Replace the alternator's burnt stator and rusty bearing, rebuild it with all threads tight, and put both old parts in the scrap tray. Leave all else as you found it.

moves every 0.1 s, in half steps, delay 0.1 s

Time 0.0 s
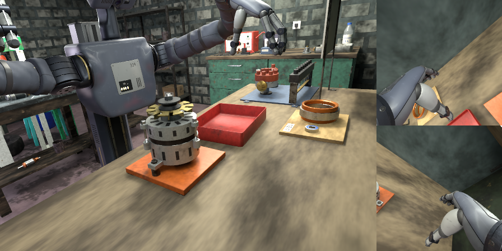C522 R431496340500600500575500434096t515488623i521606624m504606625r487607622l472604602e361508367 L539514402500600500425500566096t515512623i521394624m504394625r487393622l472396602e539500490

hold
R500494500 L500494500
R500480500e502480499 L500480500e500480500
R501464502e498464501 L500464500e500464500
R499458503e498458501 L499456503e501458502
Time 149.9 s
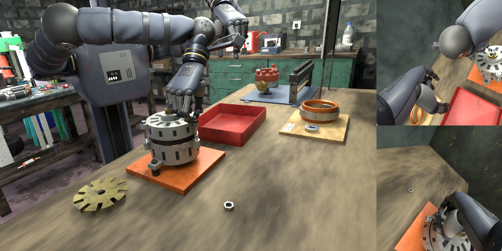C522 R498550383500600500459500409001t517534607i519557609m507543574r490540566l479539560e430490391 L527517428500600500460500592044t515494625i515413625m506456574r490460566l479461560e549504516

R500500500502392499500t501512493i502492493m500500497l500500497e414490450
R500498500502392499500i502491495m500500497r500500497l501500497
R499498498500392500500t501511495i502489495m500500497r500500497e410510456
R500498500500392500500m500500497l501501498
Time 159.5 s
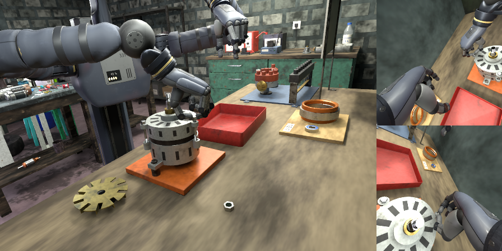C522 R499550382500600500598500521000t518536606i519556608m507544564r490541558l478541553e397504371 L527517428500600500460500592044t515494625i515413625m506456574r490460566l479461560e549504516

R499504498501400502500
R500504500500396500500r500502499
R498500501502420499500
R497500499502462499500
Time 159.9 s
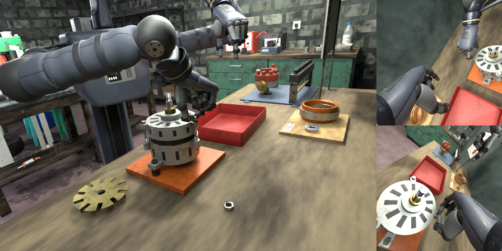C522 R500550382500600500557500582000t518536606i519557608m507545563r490542556l478542551e413516376 L527517428500600500460500592044t515494625i515413625m506456574r490460566l479461560e549504516

hold
hold
hold
Rt501505498i501494497
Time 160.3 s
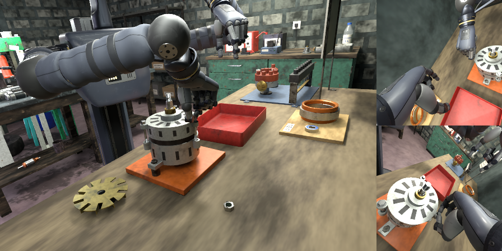C522 R499550382501600501542499591000t517536606i519557608m507545563r490543555l478542551e418516379 L527517428500600500460500592044t515494625i515413625m506456574r490460566l479461560e549504516

R497500497498502501500t500499500i500500501
Rt500498500i500502500
Rt500497501i500503500
Rt500496500i500503499
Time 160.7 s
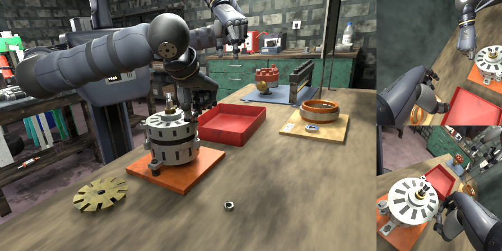C522 R499550382500600500543500590002t517535606i518559609m507545563r490543555l478542551e418515379 L527517428500600500460500592044t515494625i515413625m506456574r490460566l479461560e549504516

Rt500498500
hold
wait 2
Ri499501500m500499504r500499502l500499501
Rm500498507r500498506l501498505
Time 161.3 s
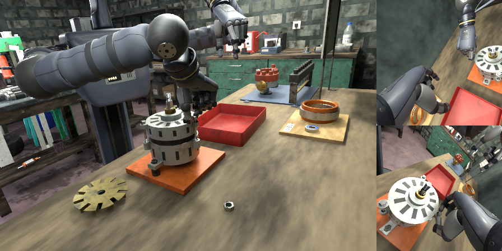C522 R499550382500600500543500590006t517532606i518561608m507545563r490543556l478542551e418516379 L527517428500600500460500592044t515494625i515413625m506456574r490460566l479461560e549504516

R501498502i500501500m500498507r500499504l500499504
Rm499500506r500499507l501498504
Rm499501504r500499505l501498503
Rm500501503r500499504l501499503
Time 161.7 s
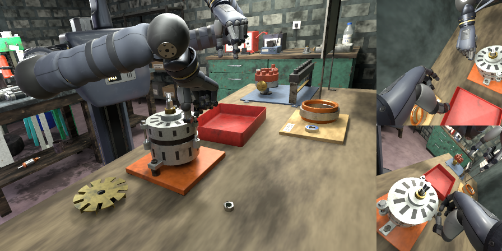C522 R499550382500600500543500590005t517532606i518562608m506543572r490541563l478539556e418515379 L527517428500600500460500592044t515494625i515413625m506456574r490460566l479461560e549504516

Rr500500502
Rl500500501
Rm500500501r500500501l500500501 Lt500501500i500499500
Rl500500501 Lt500505501i500494501
Lt500511500i500488500
Lt500515499i500485499
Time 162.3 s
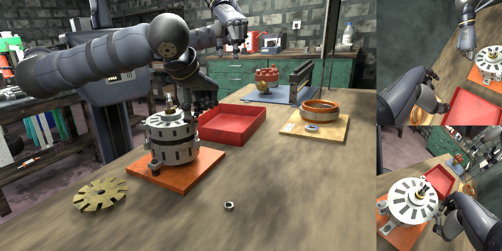C522 R499550382500600500543500590006t517532606i518562608m507543574r490540566l479539559e418515379 L527517428500600500460500592048t515496625i515410626m506456574r490460566l479461560e549504516

Lt500512498i500489498
hold
Lt500503499
hold
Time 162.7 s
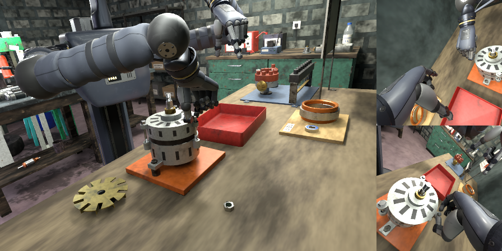C522 R499550382500600500543500590006t517532606i518562608m507543574r490540566l478539559e418515379 L527517428500600500460500592071t515512623i515394624m506456574r490460566l479461560e549504516

Ri500499500 Lt500498501
R500484500 L493502498500508500500t500487502i500509502
R497458499 L483504493500520500500t500484501i500511502
R493450498500506500500 L478508491500528500500t500488501i500512501
R488464496500518500500 L478510491500530500500t500494500i500511494
